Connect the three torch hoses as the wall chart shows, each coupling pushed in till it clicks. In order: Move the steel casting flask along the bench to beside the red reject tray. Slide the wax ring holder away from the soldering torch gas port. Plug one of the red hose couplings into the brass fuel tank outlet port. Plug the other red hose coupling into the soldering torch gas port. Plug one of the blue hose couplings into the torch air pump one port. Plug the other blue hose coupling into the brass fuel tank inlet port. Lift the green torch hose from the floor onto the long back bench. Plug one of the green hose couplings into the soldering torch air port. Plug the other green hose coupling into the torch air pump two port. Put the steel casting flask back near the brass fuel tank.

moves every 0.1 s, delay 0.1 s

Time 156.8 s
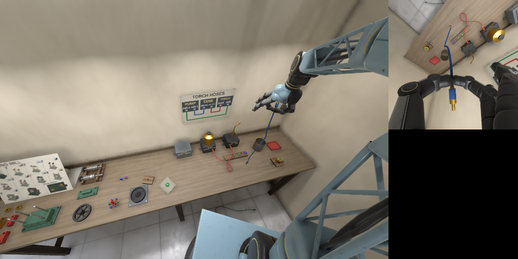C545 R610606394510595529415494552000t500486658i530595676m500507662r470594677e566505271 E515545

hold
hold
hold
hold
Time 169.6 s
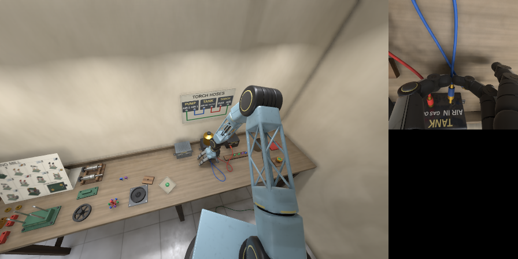C545 R535742405491599512403493478000t500485659i530595676m500507662r470594677e562568356 E515545

hold
R495497496
R488494493
R479492489
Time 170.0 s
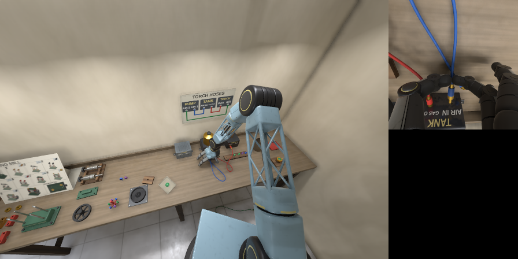C545 R533742403490599512403493478000t500485659i530595676m500507662r470594677e561568355 E515545

R472492487499500500500
R464495485498500500500
R457499484497499500500
R453503486497499499500
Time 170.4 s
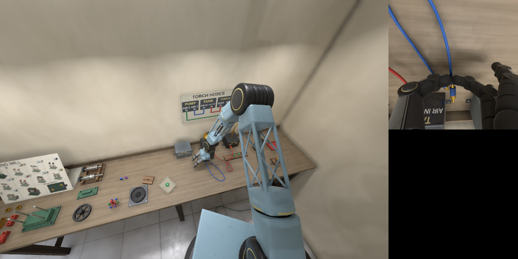C545 R520739398490599510403493478000t500485659i530595676m500507662r470594677e551564353 E515545

R454506488
R459508490498500500500
R465508494t500508495m500487492
R473507501499500500500
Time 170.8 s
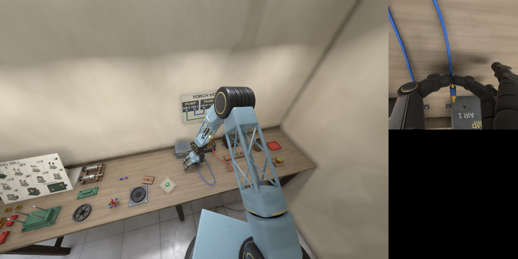C544 R502742393491599507403493477000t500485659i530595676m500507662r470594677e536566353 E515545

R479508505m500488493
R485507507
R491504506
R495501503
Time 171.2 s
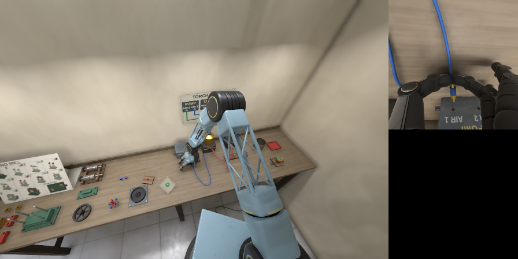C545 R493745395491599506403493477000t500485659i530595676m500507662r470594677e529571354 E515545

R499501501
hold
hold
hold
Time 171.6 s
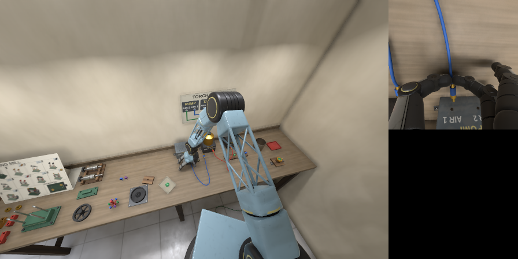C545 R492746396491599506403493477000t500485659i530595676m500507662r470594677e529572354 E515545

hold
R500497505498502500500
R499494509497503499500e503502502
R498495511497504499500e501503502
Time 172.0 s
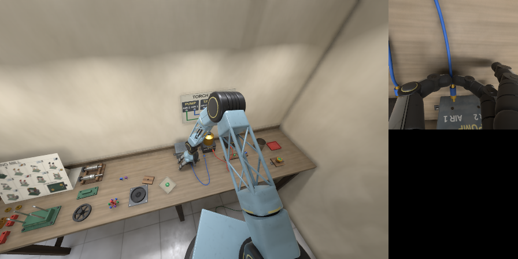C544 R492745397491600505402493479000t500485659i530595676m500507662r470594677e530572355 E515545

R498497508498503500500e502503502
R499499505499502500500e502503502
Re501501501
hold
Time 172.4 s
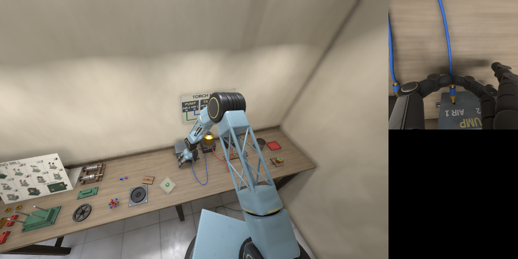C545 R491744400492600502402493483000t500485659i530595676m500507662r470594677e530573355 E515545

hold
hold
hold
R500499502
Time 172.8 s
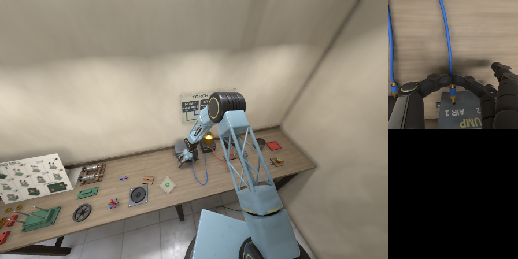C545 R491744400492600502402493483000t500485659i530595676m500507662r470594677e530574356 E515545

R499500503
R499500504
R499500503
R499499503
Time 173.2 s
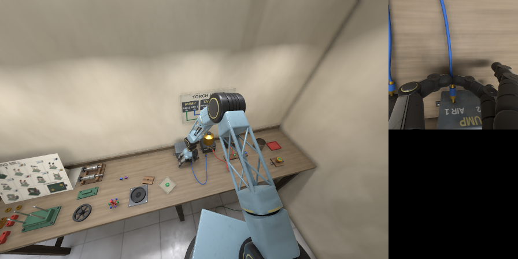C545 R491744402492600502402493483000t500485659i530595676m500507662r470594677e531574356 E515545

R499498503
R499496503500499500500
R499495503501498500500
R499495504501498500500m500486491
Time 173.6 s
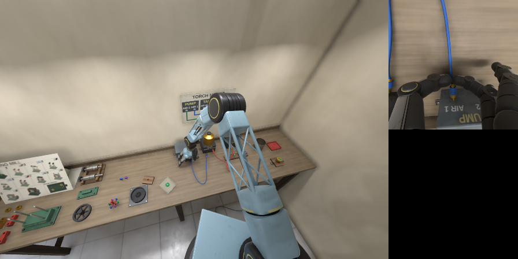C545 R491743403492600502402493482000t500485659i530595676m500507662r470594677e531574356 E515545

R499497504501498501500t500510494m500484490
R499499504501498501500t500511493m500483488
R499499503t500512492m500481487
Rt500513492m500479486
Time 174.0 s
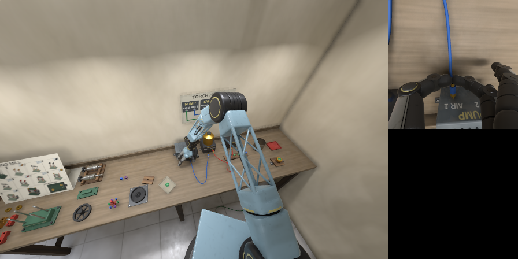C545 R491743403492600503402492479000t500485659i530595676m500507662r470594677e532574356 E515545

Rt500514491m500478485
hold
R499499502
R499498501501498500500
hold
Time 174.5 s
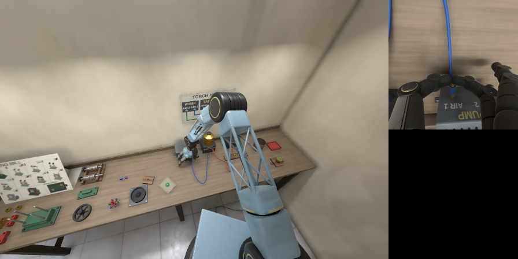C544 R491742403492600503402492479000t500485659i530595676m500507662r470594677e532574356 E515545

R499498503500498500500
R498499504500498500500
R498499504
R498499505
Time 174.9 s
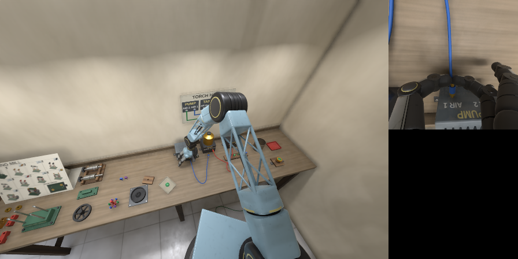C545 R491742403492600503403493477000t500485659i530595676m500507662r470594677e532573356 E515545

R498499506
hold
R499499504
hold
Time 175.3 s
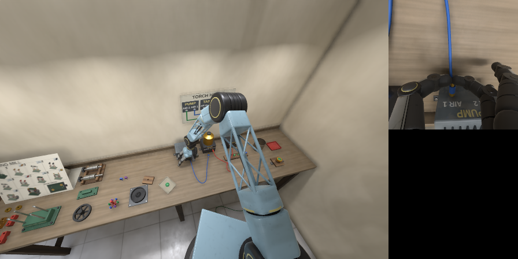C545 R490742404492600503403493476000t500485659i530595676m500506662r470594677e532574356 E515545

hold
Rt500517489i500501500m500475481r500501499
R498499505t500521485m500469474
R498499506m500468473
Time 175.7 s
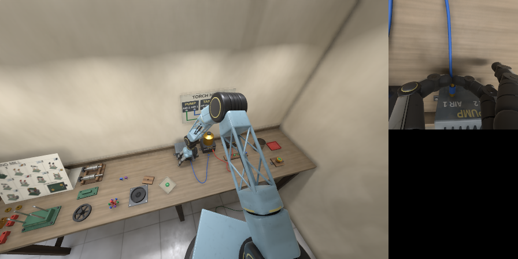C544 R490742404492600503403493476000t500485659i530596676m500507662r470594676e532574356 E515545

R498499508t500521485i500499500
R497498509
R497497510r500499500
R497497512
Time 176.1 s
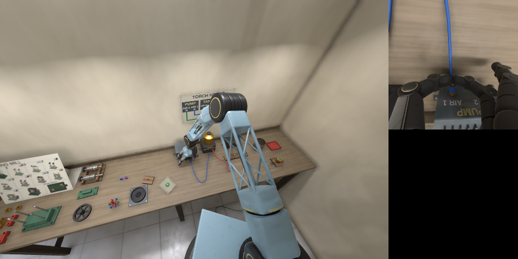C544 R490742405492600503403493476000t500485659i530595676m500506662r470595676e532574357 E515545

R497497514
R496498515
R500500500
Rm500467473
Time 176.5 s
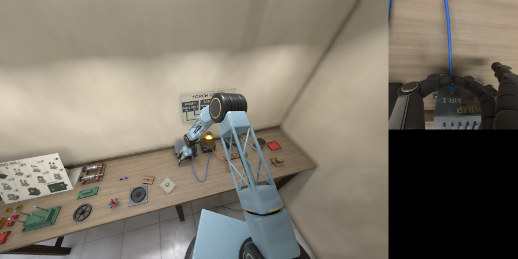C544 R490742407492600503403493476000t500485659i530595676m500506662r470594676e532575357 E515545

hold
Rt500522485
hold
hold
R500499500
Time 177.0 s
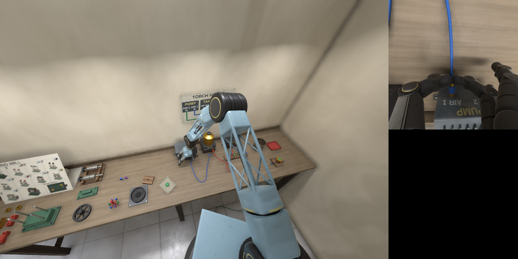C544 R490742405492600503403493476000t500486659i530595676m500506662r470594676e532574356 E515545

R500499498
hold
R501499499t500521485i500499501m500468474r500500501
Rt500519487m500471477r500499501
Rt500516489i500497501m500475482r500498501
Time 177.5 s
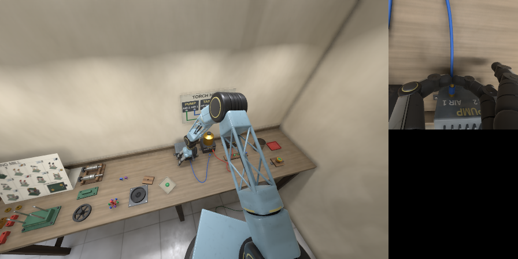C545 R490742404492600503403493476000t500486659i530595676m500506662r470595676e532574356 E515545

Rt500517488i500499500m500473480r500499500
Rt500519487m500470477
Rt500521485i500502500m500468474r500501500
Rt500522484m500467472r500501500
hold
Rt500521485i500501499m500469474r500502499
Rt500512491i500512494m500482485r500512494
Rt500499496i500519489m500502495r500521488
Rt500493498i500521487m500513498
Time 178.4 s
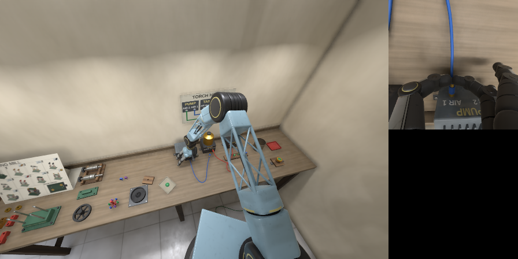C545 R490742404492600503403493476000t500485659i530601673m500507662r470601673e532574356 E515545

Rt500492499i500516489m500514499r500516489
Ri500513490r500513490
Rt500497501m500504501
hold
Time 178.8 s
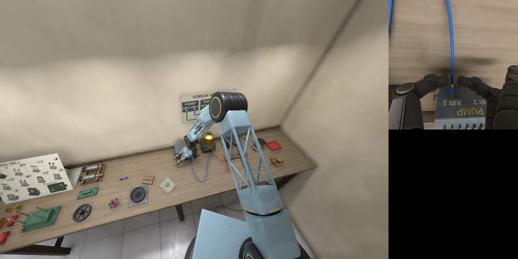C545 R490742404492600503403493476018t500479658i530622659m500520660r470622660e532573356 E515545

hold
Ri500501499
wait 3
R501491498
R503483495
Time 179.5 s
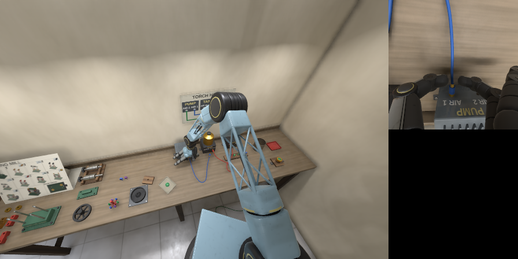C545 R490741404492600503403493476018t500478658i530623658m500520660r470624657e532573356 E515545

R513479488501501500500
R524482480503503500500
R532485479509507501500
R535488479514511502500i500502498
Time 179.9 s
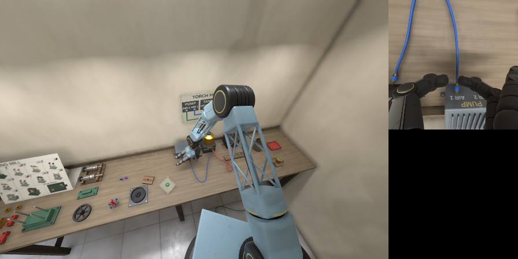C545 R497733398492599508402493479018t500478658i530623658m500520660r470624657e534564351 E515545

R540490484514513502500
R550490494511515501500
R556493504506516500500
R555497512502515500500
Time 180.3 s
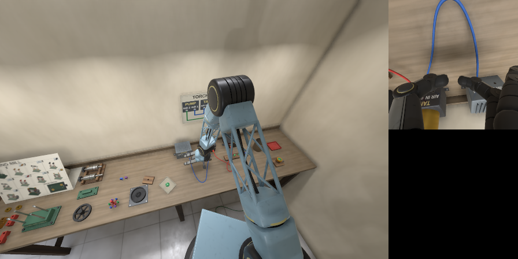C545 R517729394493596527400493498018t500478658i530623659m500520660r470624657e527553342 E515545

R547502518499514499500
R535508523497513498500
R521513526497510498500
R510515524499506499500
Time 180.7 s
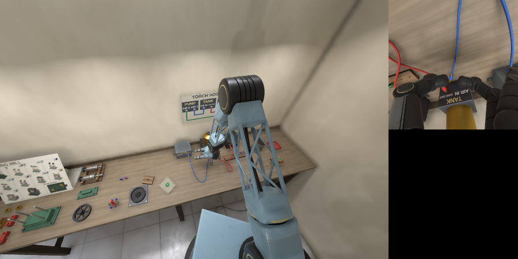C544 R534730402499596526402494519018t500478658i530623659m500520660r470624657e536554345 E515545

R503513519500503499500
R500509514501502499500
R498506508
R499503503
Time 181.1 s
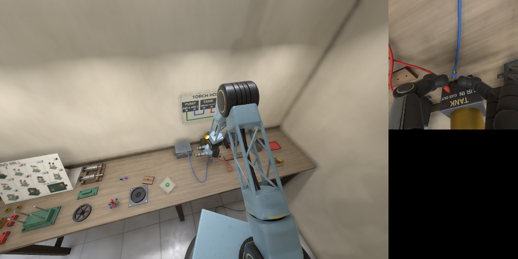C545 R536735410501597526403495524018t500478658i530623659m500520660r470624657e537561350 E515545

hold
hold
hold
R498508502
R497517503
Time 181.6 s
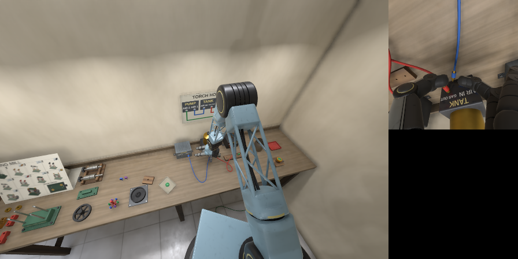C545 R536736410501596526403495523018t500478658i530623659m500520660r470624657e536562350 E515545

R497522504
R498522504
R499519504
R499517503
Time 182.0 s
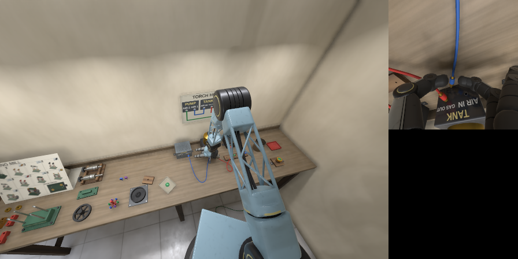C545 R535744412501596526403495523018t500478658i530623659m500520660r470624657e534569354 E515545

R499512502
R500508501
R500504501
R500502500500500501500
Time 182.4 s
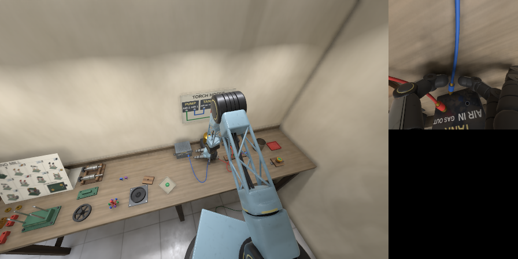C545 R534750413501596526403495523018t500478658i530623659m500520660r470624657e533574356 E515545

hold
Rt500502500i500502498m500498500
Rt500505500m500495500
Rm500495500
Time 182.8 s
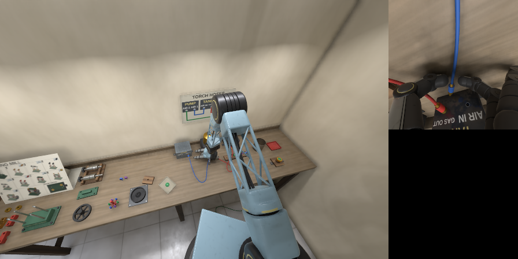C545 R534750413501596526403494523018t500478658i530623659m500519660r470624657e533575357 E515545

Rt500504500m500495500
Rt500504500m500495500
Rt500504500m500495500
Rt500504500m500495500
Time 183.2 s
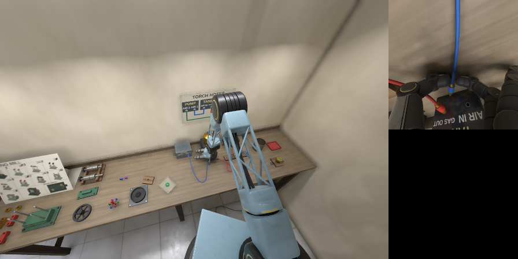C545 R534750413501596526403494523007t500483658i530622659m500513660r470624657e534575357 E515545

Rt500504500m500495500
Rt500505499m500494499
Rt500502498m500496498
Rt500507495i500499500m500489493r500497502
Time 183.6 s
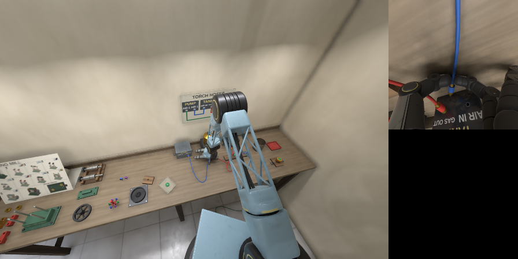C545 R534750413501596526403494523002t500485659i530622659m500511661r470624657e534575357 E515545

Rt500511493i500496503m500482489r500494505
Rt500512493i500493506m500482489r500493506
Rt500508495i500493505m500488493r500492506
Rt500508495i500493505m500487492r500492506
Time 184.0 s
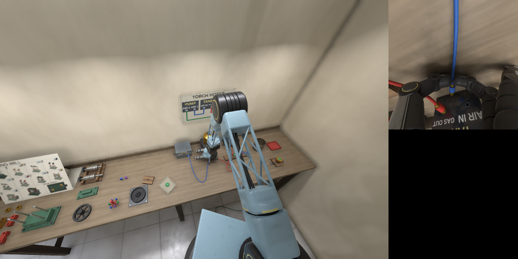C545 R534750413500596526403494523000t500486658i530617664m500509660r470619661e534575357 E515545

Rt500509494i500493505m500485491r500492506
Rt500511494i500492506m500483490r500492505
R500500499t500512493m500481488r500492505
R499497497i500493505r500493504
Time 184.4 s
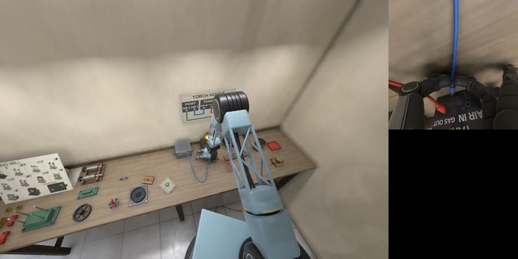C545 R534750413500596526403493523000t500486658i530615665m500509660r470610669e535575357 E515545

R498494495r500492504
R498492493499496498500
R498490493498491499500r500494503
R499491493496487500500r500494502
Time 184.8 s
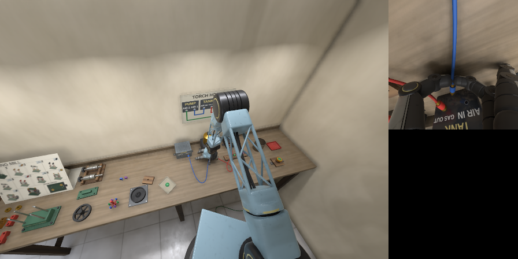C545 R534748411500597526403494522000t500486658i530607671m500509660r470600674e534572356 E515545

R500492493495486500500
R500492494496485500500
R499492494496485501500
R501493493496485501500
